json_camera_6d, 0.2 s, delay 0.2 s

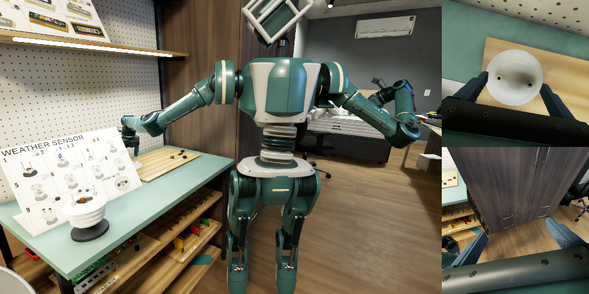R 698 -201 1165, -52 29 80, 69 -41 60, 110. L -512 55 1232, -19 90 40, 51 -25 82, 98. Base. Camera 504, 1 -95 -31
{"right": {"position": [0.698, -0.201, 1.165], "rotation": [-0.506, -0.862, -0.018, 0.685, -0.415, 0.599], "gripper": 0.110}, "left": {"position": [-0.512, 0.055, 1.232], "rotation": [-0.840, -0.361, 0.405, 0.507, -0.255, 0.823], "gripper": 0.098}, "base": [0.000, 0.000, 0.000]}

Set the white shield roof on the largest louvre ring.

{"right": {"position": [0.698, -0.201, 1.165], "rotation": [-0.506, -0.862, -0.018, 0.685, -0.415, 0.599], "gripper": 0.110}, "left": {"position": [-0.512, 0.057, 1.234], "rotation": [-0.840, -0.362, 0.405, 0.507, -0.257, 0.823], "gripper": 0.089}, "base": [0.000, 0.000, 0.000]}
